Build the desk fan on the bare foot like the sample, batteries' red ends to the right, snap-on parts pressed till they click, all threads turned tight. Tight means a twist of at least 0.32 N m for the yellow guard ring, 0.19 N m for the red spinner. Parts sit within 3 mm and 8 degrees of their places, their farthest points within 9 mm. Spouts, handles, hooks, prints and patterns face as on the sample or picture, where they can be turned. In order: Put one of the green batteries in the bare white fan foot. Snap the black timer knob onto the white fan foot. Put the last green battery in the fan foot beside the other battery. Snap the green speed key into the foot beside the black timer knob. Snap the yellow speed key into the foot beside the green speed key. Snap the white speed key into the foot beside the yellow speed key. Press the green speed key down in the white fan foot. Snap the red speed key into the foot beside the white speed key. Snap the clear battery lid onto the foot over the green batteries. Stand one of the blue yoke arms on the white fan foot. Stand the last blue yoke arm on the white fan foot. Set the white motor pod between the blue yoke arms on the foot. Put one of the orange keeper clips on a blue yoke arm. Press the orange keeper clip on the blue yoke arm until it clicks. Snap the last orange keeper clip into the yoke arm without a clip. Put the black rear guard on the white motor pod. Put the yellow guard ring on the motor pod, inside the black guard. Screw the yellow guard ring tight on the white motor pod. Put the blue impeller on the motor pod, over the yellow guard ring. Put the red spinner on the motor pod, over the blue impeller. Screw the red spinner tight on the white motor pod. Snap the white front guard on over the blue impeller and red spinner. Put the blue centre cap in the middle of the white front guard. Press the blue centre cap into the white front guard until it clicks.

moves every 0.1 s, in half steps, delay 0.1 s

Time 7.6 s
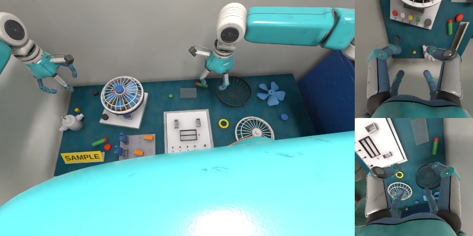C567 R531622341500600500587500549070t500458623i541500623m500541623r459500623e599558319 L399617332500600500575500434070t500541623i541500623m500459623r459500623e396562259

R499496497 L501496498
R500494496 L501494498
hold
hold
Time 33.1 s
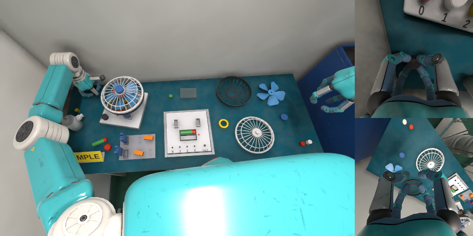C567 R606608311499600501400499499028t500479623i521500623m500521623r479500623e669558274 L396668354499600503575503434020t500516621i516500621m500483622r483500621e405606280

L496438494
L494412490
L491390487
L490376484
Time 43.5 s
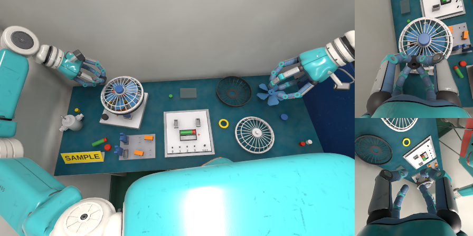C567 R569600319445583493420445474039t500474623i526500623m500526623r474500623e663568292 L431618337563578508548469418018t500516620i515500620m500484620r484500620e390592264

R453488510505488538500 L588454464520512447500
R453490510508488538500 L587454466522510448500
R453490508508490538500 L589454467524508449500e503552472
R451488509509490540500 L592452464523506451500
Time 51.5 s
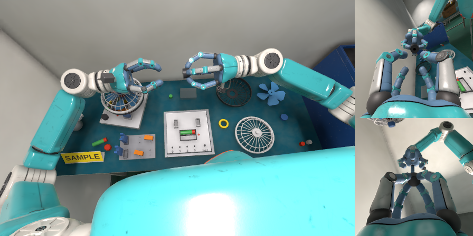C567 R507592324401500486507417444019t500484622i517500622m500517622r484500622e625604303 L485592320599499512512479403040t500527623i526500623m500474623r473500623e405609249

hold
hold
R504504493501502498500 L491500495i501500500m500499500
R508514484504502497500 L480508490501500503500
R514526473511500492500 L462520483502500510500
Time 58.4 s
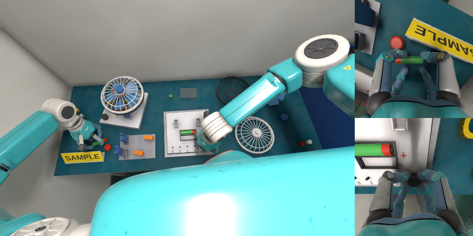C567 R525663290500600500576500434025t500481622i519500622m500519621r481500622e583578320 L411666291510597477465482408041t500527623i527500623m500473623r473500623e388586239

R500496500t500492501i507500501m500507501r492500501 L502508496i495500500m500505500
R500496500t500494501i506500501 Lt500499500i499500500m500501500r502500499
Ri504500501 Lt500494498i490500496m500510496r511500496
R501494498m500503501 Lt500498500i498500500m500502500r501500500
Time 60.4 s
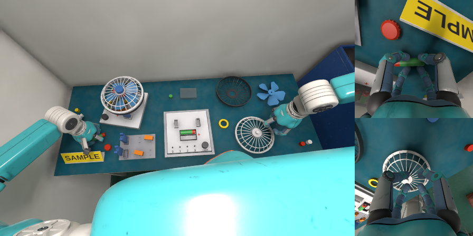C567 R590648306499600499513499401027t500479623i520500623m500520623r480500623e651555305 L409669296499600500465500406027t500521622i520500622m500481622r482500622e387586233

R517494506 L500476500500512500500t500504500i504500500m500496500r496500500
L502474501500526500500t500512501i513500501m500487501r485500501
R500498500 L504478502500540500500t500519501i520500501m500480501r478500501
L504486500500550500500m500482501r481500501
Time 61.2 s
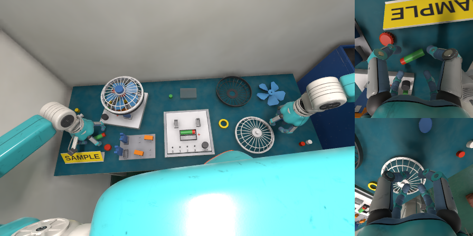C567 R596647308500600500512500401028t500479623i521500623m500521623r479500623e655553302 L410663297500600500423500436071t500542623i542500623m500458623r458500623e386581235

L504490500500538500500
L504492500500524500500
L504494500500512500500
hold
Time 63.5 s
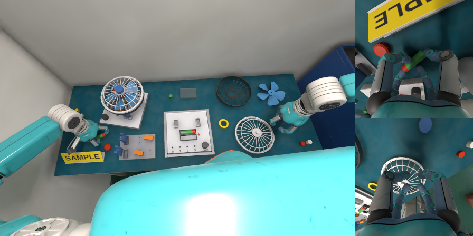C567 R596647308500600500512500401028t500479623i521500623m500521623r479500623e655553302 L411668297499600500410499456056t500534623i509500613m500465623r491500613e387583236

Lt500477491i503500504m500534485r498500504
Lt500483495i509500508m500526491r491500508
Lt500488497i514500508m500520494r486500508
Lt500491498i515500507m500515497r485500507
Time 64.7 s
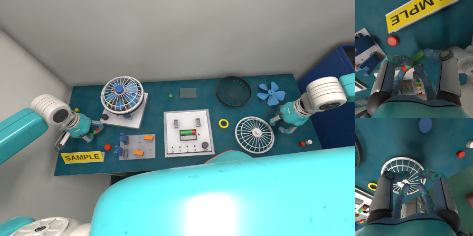C567 R596647308500600500512500401028t500479623i521500623m500521623r479500623e655553302 L412650297499600500410499457056t500534623i511500615m500464623r489500615e384574235

L572454483500508500500t500486496i505500502m500522493r495500502
L597480477498512499500m500521494
L613498472498514499500t500486496
L617508472500516500500
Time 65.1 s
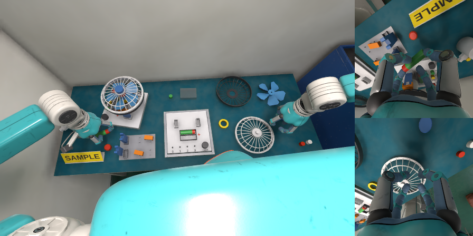C567 R596647308500600500512500401028t500479623i521500623m500521623r479500623e655553302 L429643293500600500407500464057t500534623i516500618m500464623r484500618e384572237

L617512472500518500500t500484495i498500499m500523492r502500499
L621514478498520499500i497500499m500525492r503500499
L620514485498518499500t500483494i496500498r504500498
L620516494500518500500i498500499r502500499
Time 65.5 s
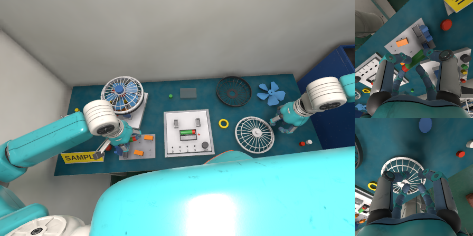C567 R596647308500600500512500401028t500479623i521500623m500521623r479500623e655553302 L455645288500600499403500477056t500534623i514500617m500465623r486500617e391587249

L620514503500518500500t500484495m500524492
L620514512500516500500t500485495i502500501m500523493r498500501
L620516520500514500500
L617516526500510500500i503500501m500522493r497500501e600518582
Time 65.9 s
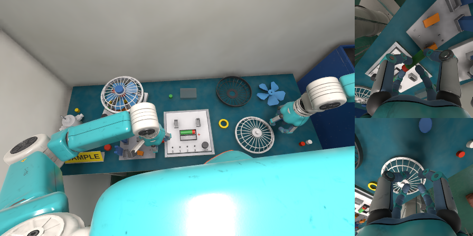C567 R596647308500600500512500401028t500479623i521500623m500521623r479500623e655553302 L477649289499600500401499488056t500534623i513500616m500464623r487500616e409603266

L614514527501508498500t500486496e599506575
L602516525t500485495i500500501r500500501
L584518520t500484495i498500499m500524492r502500499
L552516513500500500500t500483494i496500498m500525491r504500498
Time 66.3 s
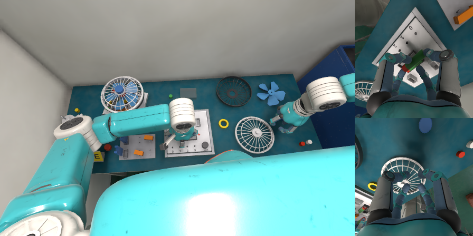C567 R596648308500600500512500401028t500479623i521500623m500521623r479500623e655553302 L504653295499600500400499494056t500534623i515500618m500464623r485500618e431607281

L526516506t500483495i497500499r503500499
L509510500t500484495i499500500m500524492r501500500
Lt500485495i502500501m500523492r498500501
hold
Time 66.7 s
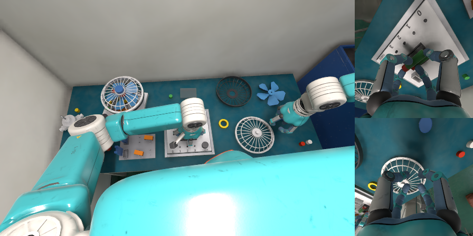C567 R596647308500600500512500401028t500479623i521500623m500521623r479500623e655553302 L509656296499600500400499494056t500534623i513500617m500464623r487500617e438608283

Lt500486496i503500501m500522493r497500501
Lm500521494
Lm500522493
Lt500485495i499500500m500523493r501500500
Lt500484495i498500499m500524492r502500499
Lt500483495i497500499r503500499
Li498500499r502500499
L500498500t500484495i500500501m500523492r499500500
L499500502498502499500
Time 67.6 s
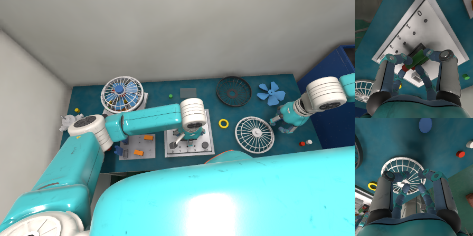C567 R596647308500600500512500401028t500479623i521500623m500521623r479500623e655553302 L509656296499600500400499494056t500534623i513500617m500465623r487500617e438608282

L499502502496502498500t500485495i502500501m500522493r498500501
L499510502497502496500m500521493
L500518500497500496500t500486496r499500501
L498518499m500522493
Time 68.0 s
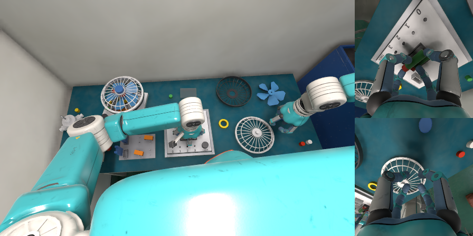C567 R596647308500600500512500401028t500479623i521500623m500521623r479500623e655553302 L509658297501600498400501495057t500534623i515500618m500464623r485500617e438608282

L500512500t500489497m500517496
L500504500t500496499m500506499
Lt500501500m500499500
Lt500502500i502500500m500498500r498500500
Lt500503500i504500500m500497500r496500500
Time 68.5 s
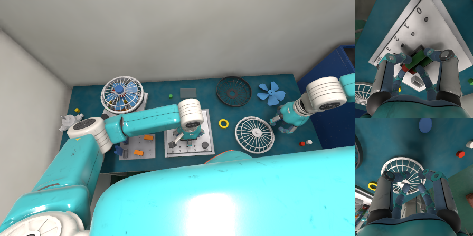C567 R596647308500600500512500401028t500479623i521500623m500521623r479500623e655553302 L509661297502600497400502495060t500536623i515500618m500463623r485500618e437609281

Lt500504500i505500501m500496500r495500500
Lt500508500i520500504m500492500r481500504
Lt500504500i521500505m500495500r480500505
Lt500501500i518500504m500499500r479500505
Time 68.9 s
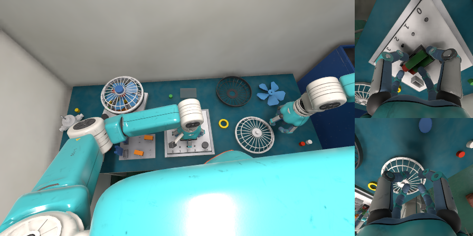C567 R596647308500600500512500401028t500479623i521500623m500521623r479500623e655553302 L509661297502600497400502495072t500542623i527500621m500457623r477500618e437609281

L500500500r480500504
Li505500500r492500501
Li503500500
Lr501500500
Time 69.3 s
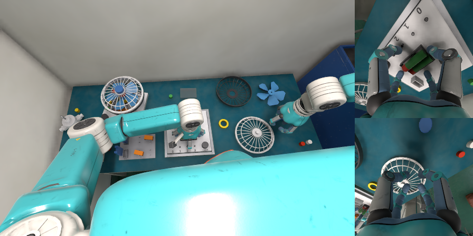C567 R596647308500600500512500401028t500479623i521500623m500521623r479500623e655553302 L509661297502600497400502495071t500542623i540500623m500457623r457500623e437609281

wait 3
L501496498
L501488498502500501500
L501482498504500502500
L501480498504498502500
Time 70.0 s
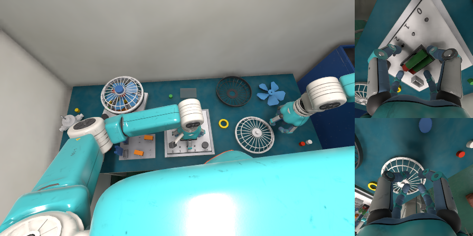C567 R596647308500600500512500401028t500479623i521500623m500521623r479500623e655553302 L509660297501600498400501495071t500542623i541500623m500458623r458500623e437609281

L501482498504498502500t500496500i496500500m500504500r504500500
L501488498t500488500i488500500m500512500r512500500
L499494497502500501500t500488500i488500500m500512500r512500500
Lt500489500i489500500m500512500r511500500
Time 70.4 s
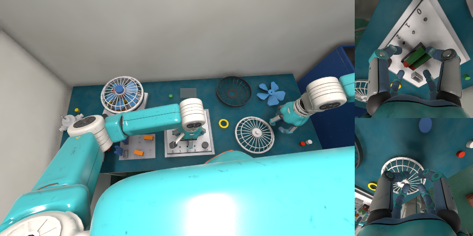C567 R596647308500600500512500401028t500479623i521500623m500521623r479500623e655553302 L509657297500600500400500494067t500540623i540500623m500459623r460500623e438608282

Lt500491497i487500496m500513496r514500496
L501498498t500497500i497500500m500503500r503500500
Lt500493498i490500497m500510497r510500497
Lt500486494i481500491m500520491r520500491
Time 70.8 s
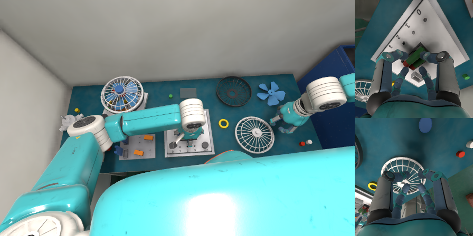C567 R596647308500600500512500401028t500479623i521500623m500521623r479500623e655553302 L509657297500600501400500494037t500526622i525500622m500475622r475500622e438608282

Lt500502501i503500501m500498501r497500501
hold
hold
L501500498m500494502
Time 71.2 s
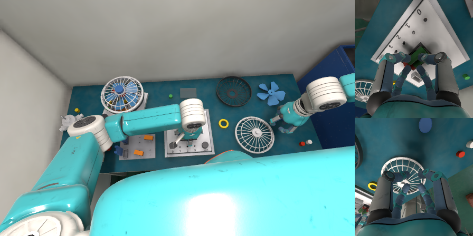C567 R596647308500600500512500401028t500479623i521500623m500521623r479500623e655553302 L509657297500600500400500494030t500523622i521500621m500479621r479500621e438608282

L501504498
L498508499
L498510499
L498510499
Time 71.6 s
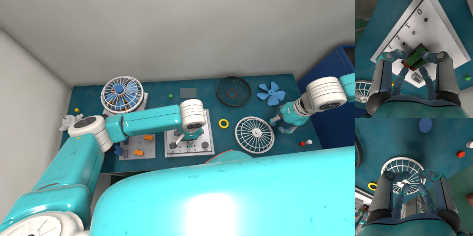C567 R596647308500600500512500401028t500479623i521500623m500521623r479500623e655553302 L509658296500600500400500494039t500526623i526500623m500474623r474500623e438609282

L498510499
L496514498
L496516498
L496516498
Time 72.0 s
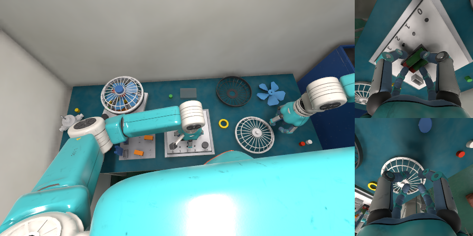C567 R596647308500600500512500401028t500479623i521500623m500521623r479500623e655553302 L509660296500600501400500494039t500526623i526500623m500474623r473500623e438609281

L496520498t500501501m500499501
L495524497
L495528497
L495532497t500499500i497500499m500502500r504500499
L499498502500500500500t500496499i491500497m500508498r509500497
L498498499t500493498i488500496m500512497r513500495
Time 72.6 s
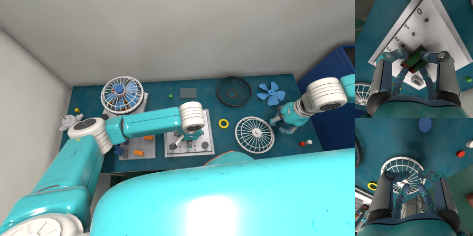C567 R596647308500600500512500401028t500479623i521500623m500521623r479500623e655553302 L509660296500600501400500494039t500526622i525500622m500473622r474500623e438609281

hold
Lt500495499m500507498r506500498
hold
hold
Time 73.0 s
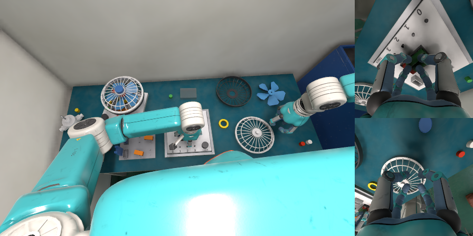C567 R596647308500600500512500401028t500479623i521500623m500521623r479500623e655553302 L509660296500600501400500494020t500518620i515500619m500485619r486500619e437609281

L498484499498500499500t500511503i514500504m500486504r485500504
L496472500
L490472520500498500500
L484480544500494500500t500497501i498500502m500502502r502500502
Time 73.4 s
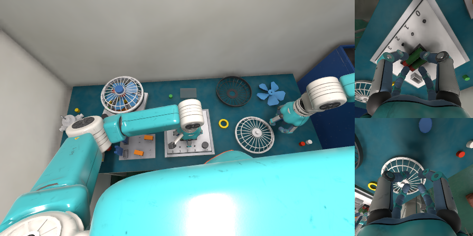C567 R596647308500600500512500401028t500479623i521500623m500521623r479500623e655553302 L508657297501600500400501494039t500527623i525500622m500475622r475500622e437609282

L473490571500484500500t500496500i496500501m500503501r503500501
L464496594500472500500t500495500i495500500m500505500r504500500
L459502607500460500500t500497499i495500498m500505498r504500498
L457504611500454500500t500490496i486500494m500514494r514500494
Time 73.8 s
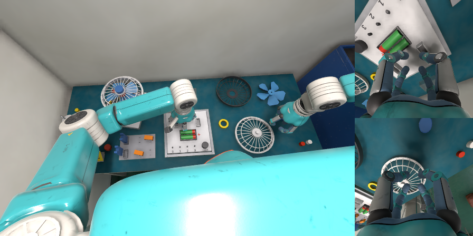C567 R596647308500600500512500401028t500479623i521500623m500521623r479500623e655553302 L503655311500600500402500482034t500524623i523500624m500476623r476500623e435604285

L455506614500454500500t500498499i496500499m500504499r503500499
L456508612500458500500t500493497i490500496m500510496r509500496
L461510599500470500500t500502502i502500502m500498502r498500502
L465514581500484500500t500496499i494500498m500506498r506500498
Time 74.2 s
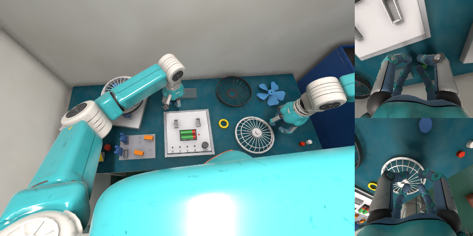C567 R596647308500600500512500401028t500479623i521500623m500521623r479500623e655553302 L492658338500600499414500449016t500516620i513500620m500487620r485500619e438600289

L475516553502492501500t500504502i508500503m500492503r494500503
L487516525502498501500t500504502r494500503
L496510507
hold
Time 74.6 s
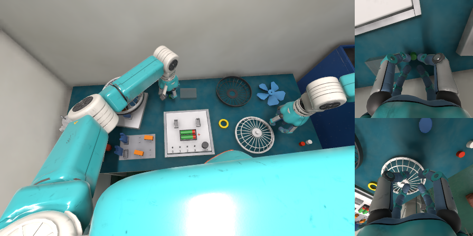C567 R596647308500600500512500401028t500479623i521500623m500521623r479500623e655553302 L488662348500600499417500445025t500520623i518500622m500481622r481500622e443598292

hold
L499498497
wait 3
L501504498
L503510499
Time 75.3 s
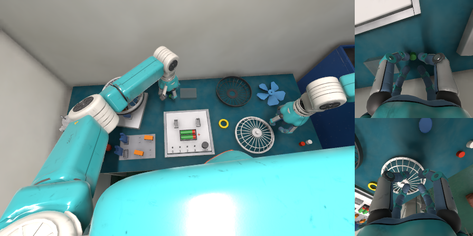C567 R596647308500600500512500401028t500479623i521500623m500521623r479500623e655553302 L488662348500600499417500445028t500521623i520500623m500479623r479500623e443598292

L503520499
L503526499502500501500
L503524499
L501514498t500495500i497500501m500503501r504500500
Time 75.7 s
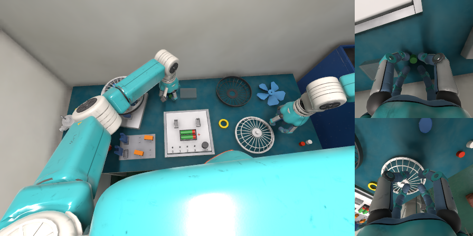C567 R596647308500600500512500401028t500479623i521500623m500521623r479500623e655553302 L488665348500600499417500445028t500521623i520500623m500479623r479500623e445599292

L501506498t500488500i489500501m500511501r512500500
Li489500500m500512500
Lt500491496i487500494m500513494r513500494
Lt500483489i475500483m500525483r524500483
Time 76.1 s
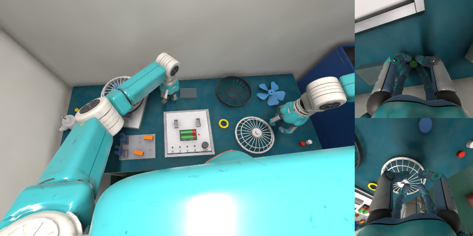C567 R596647308500600500512500401028t500479623i521500623m500521623r479500623e655553302 L489669348500600500417500445014t500512624i514500624m500485625r486500624e446600291

Lt500481487i473500480m500527480r527500480
Lt500480486i472500479m500529479r529500479
Lt500476482i468500473m500533473r533500473
Lt500475481i466500471m500534471r534500471
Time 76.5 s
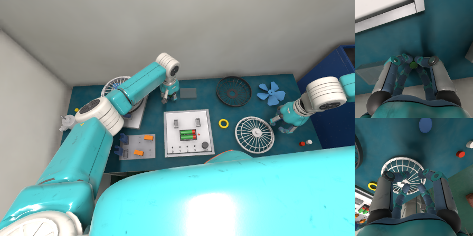C567 R596647308500600500512500401028t500479623i521500623m500521623r479500623e655553302 L489669348500600500417500445010t500511622i512500622m500487622r488500622e446600291

Lt500475480i465500470m500535469r535500469
Lt500474480i465500469m500536468r536500468
L498494499t500474479i464500468m500536467r536500467
L498484499m500537467
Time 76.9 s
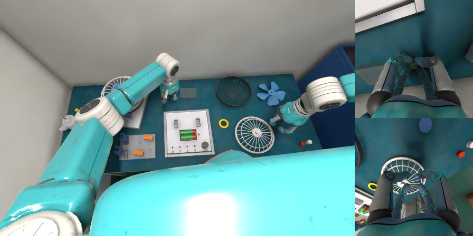C567 R596647308500600500512500401028t500479623i521500623m500521623r479500623e655553302 L489669348500600500417500445009t500510622i512500622m500488622r489500622e446600291

L502474496
L506464488
L511460474500504500500
L521464450500516500500
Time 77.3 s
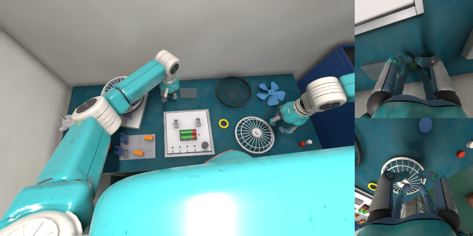C567 R596647308500600500512500401028t500479623i521500623m500521623r479500623e655553302 L489664347500600500417500445009t500510622i512500622m500488622r489500622e444599292

L532472429500530500500
L538478416500544500500
L537480413500556500500
L537482418500562500500
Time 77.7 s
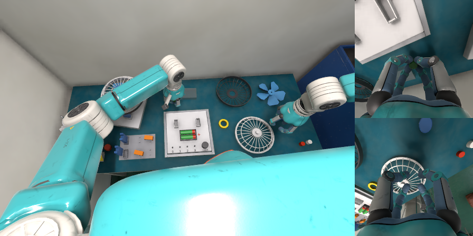C567 R596647308500600500512500401028t500479623i521500623m500521623r479500623e655553302 L494659336500600500409500459009t500510622i512500622m500488622r489500622e438601289

L535484423498564499500
L534484425498566499500
L533484427499566502500
L535484423499564502500
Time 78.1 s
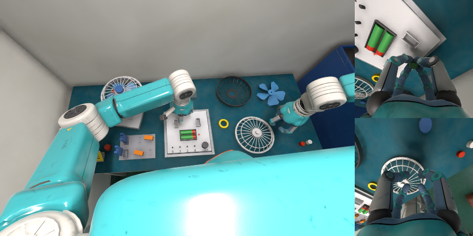C567 R596647308500600500512500401028t500479623i521500623m500521623r479500623e655553302 L502655317500600500401500510009t500510622i512500622m500488622r489500622e436601288

L536484420500562500500m500537466r536500466
L539486414500556500500
L538494412500548500500
L534510425498532499500
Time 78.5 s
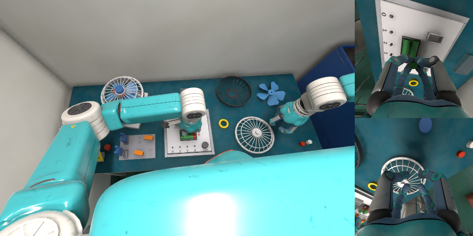C567 R596647308500600500512500401028t500479623i521500623m500521623r479500623e655553302 L509652302500600501413500549009t500510622i512500622m500488622r489500622e438601289

L525524446498516499500
L513530471
L504526488
L499516497
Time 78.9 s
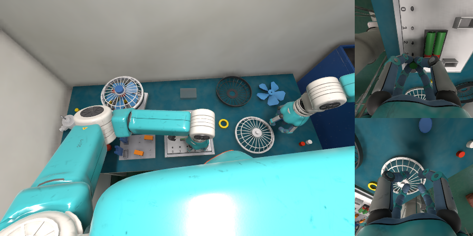C567 R596647308500600500512500401028t500479623i521500623m500521623r479500623e655553302 L515656288500600500425500566009t500510622i512500622m500488622r489500622e443604288

L500504500500500500500
hold
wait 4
L498500499
L498504499
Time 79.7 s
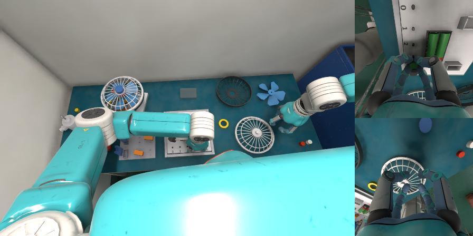C567 R596647308500600500512500401028t500479623i521500623m500521623r479500623e655553302 L515659288500600500425500566009t500510622i512500622m500488622r489500622e443605287

L498508499499502497500
L498508499
L496510500499500497500
L498510499
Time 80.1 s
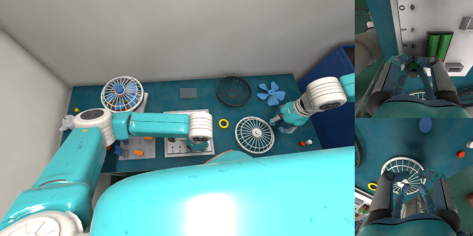C567 R596647308500600500512500401028t500479623i521500623m500521623r479500623e655553302 L515660288502600500426501567009t500510622i512500622m500488622r489500622e442605286

L498508499
L501508498
L501510498
L498512499r536500466
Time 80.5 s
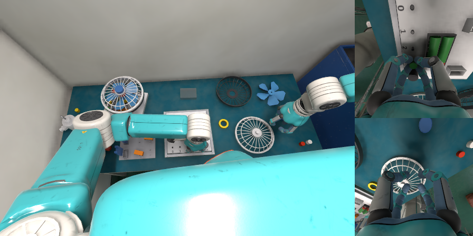C567 R596647308500600500512500401028t500479623i521500623m500521623r479500623e655553302 L515663288502600499425502566009t500510622i512500622m500488622r489500622e441606285

L496512500t500473478i464500467m500537465r536500465
L496510500
L496512500m500538465r537500465
L494518499
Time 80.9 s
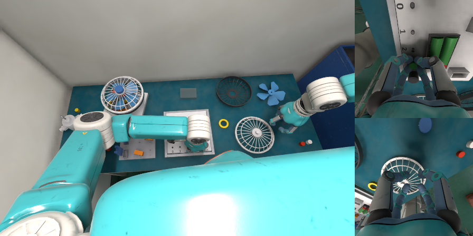C567 R596647308500600500512500401028t500479623i521500623m500521623r479500623e655553302 L515664288503600499425503567009t500510621i511500622m500487622r489500621e441607285

L494522499t500473478i462500464m500538464r537500464
L494526499
L494532499
L500498500500500500500
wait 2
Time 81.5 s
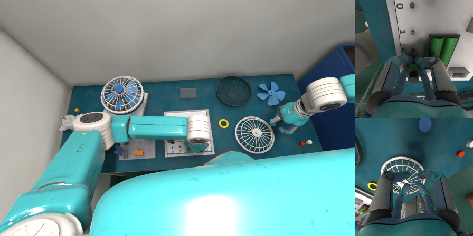C567 R596648308500600500512500401028t500479623i521500623m500521623r479500623e655553302 L515664287503600500426502567009t500510621i511500621m500487622r489500621e441607285

hold
hold
hold
Lt500477483i467500473m500533473r532500473
